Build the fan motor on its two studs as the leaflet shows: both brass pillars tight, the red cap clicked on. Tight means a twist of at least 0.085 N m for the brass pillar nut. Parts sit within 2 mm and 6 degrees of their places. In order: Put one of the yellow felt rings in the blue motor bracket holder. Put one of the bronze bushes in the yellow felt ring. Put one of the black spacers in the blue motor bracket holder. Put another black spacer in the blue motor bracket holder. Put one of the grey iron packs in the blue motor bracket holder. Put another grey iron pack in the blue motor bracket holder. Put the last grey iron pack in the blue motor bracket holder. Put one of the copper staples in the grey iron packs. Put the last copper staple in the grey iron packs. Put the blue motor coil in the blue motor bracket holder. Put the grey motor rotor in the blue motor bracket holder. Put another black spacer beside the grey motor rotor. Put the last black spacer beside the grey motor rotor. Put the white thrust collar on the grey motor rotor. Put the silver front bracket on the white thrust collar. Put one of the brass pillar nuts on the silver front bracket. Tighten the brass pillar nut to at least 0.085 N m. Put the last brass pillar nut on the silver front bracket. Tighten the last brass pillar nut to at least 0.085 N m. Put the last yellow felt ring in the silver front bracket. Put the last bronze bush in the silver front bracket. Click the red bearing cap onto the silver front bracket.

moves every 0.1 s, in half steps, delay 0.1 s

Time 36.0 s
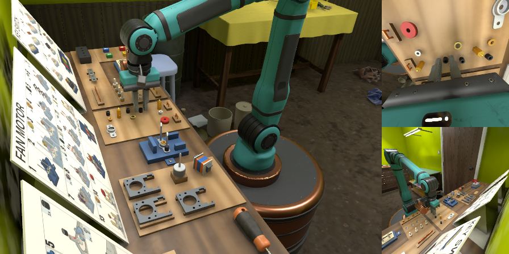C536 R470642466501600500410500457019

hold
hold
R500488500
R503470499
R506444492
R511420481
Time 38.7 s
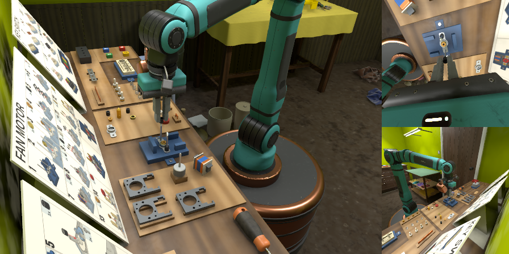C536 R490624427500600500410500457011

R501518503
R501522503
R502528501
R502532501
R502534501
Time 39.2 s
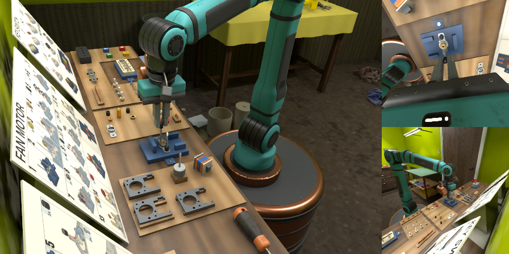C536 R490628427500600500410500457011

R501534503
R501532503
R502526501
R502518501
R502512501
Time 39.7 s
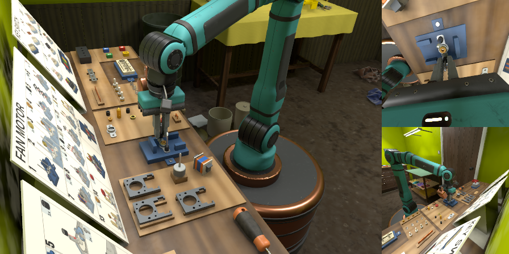C536 R490636427500600500410500457011

R501506503
hold
hold
hold
R500498500500502500506
hold
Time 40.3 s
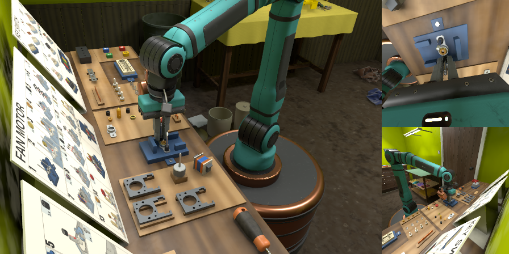C536 R490638427500600499410500457011

hold
hold
R501490503
R501476503
R501452503
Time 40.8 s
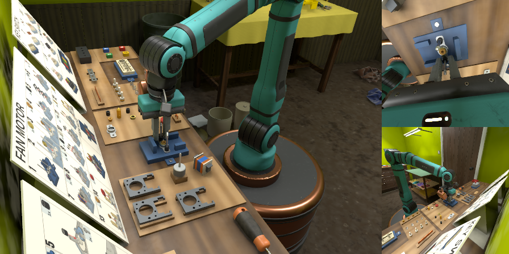C536 R490638427500600500409500458017

R502430501
R502420501
R502426496
R498442486
R496460472
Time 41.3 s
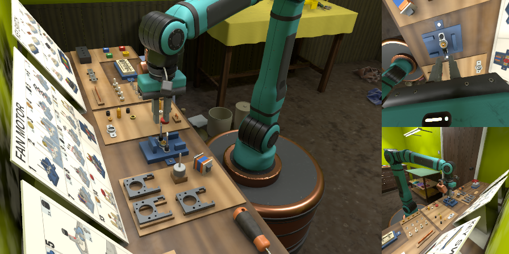C536 R490623426500600499409500458017

R492476450
R490488425
R486496401
R483500384
R484508378
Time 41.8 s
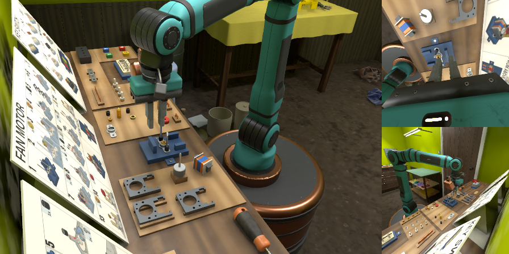C536 R487619411500600500409500458017

R483522380
R487544395
R489566418
R493576448
R496570476
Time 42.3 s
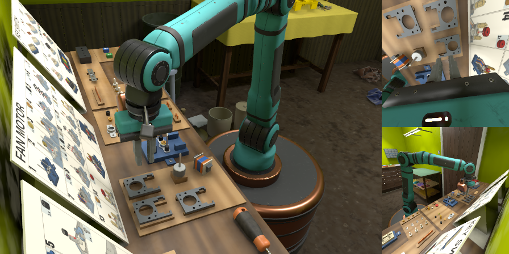C536 R484628386500600500409500458017

R499550493
hold
hold
R501498503
R501498503
hold
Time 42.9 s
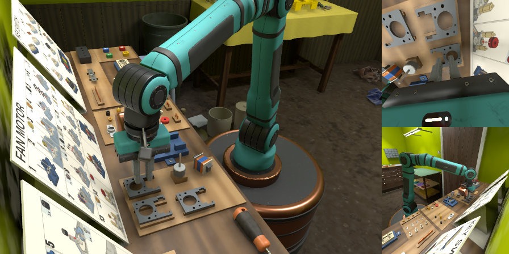C536 R483637384500600500409500458017

hold
hold
R500496504
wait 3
R499504502
R499510502
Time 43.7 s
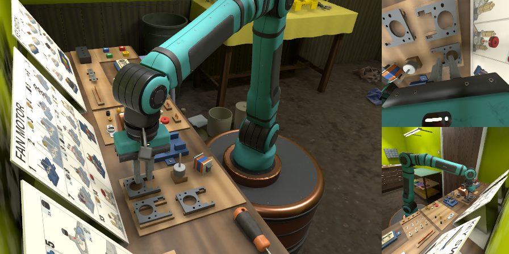C536 R483637384500600500409500458017

R501514503
R501514503
R501512503
R499510502
R501506503
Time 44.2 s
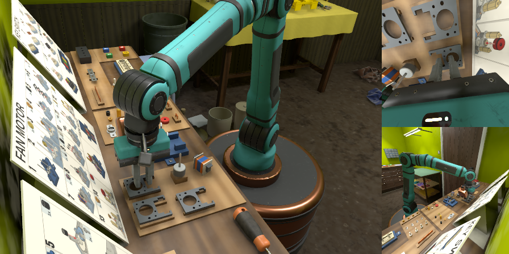C536 R483640384500600500409500458017

R501502503
hold
R501498503500500500483
hold
hold
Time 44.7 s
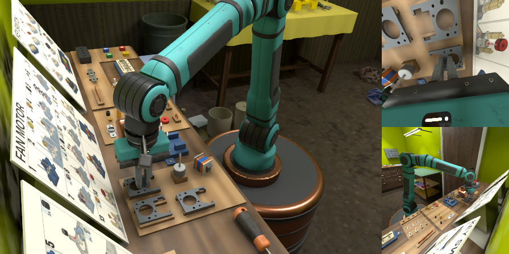C536 R483641384500600500409500458009

hold
R501494503
R501478503
R502458505
R504434515
R508420530
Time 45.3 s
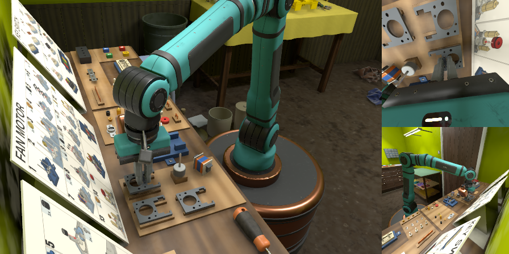C536 R483637385500600500409500458009

R515420553
R524432573
R529452590
R534472602
R534486608
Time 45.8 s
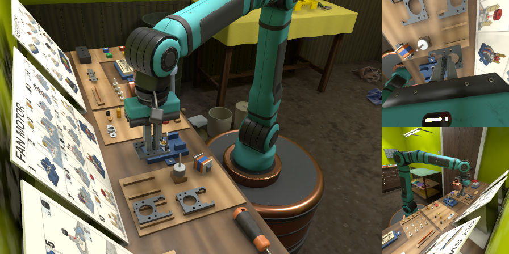C536 R488623399500600499409500458009

R536492607
R532496598
R528498583
R519504559
R512508536
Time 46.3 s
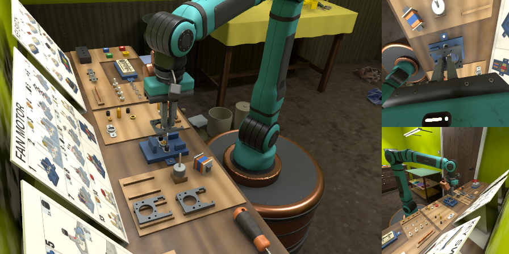C536 R495622421500600499409500458009

R506508516
hold
hold
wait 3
R501500503500498500500
R501504503
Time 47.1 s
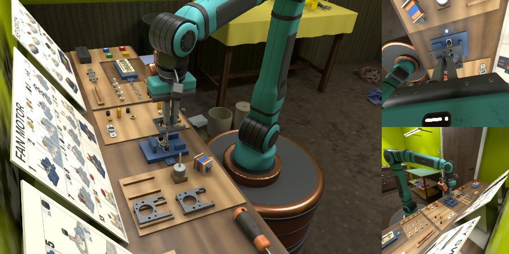C536 R496623424500600500409500458009

R501506503
R501506503
R502506501
R502506501
R502508501
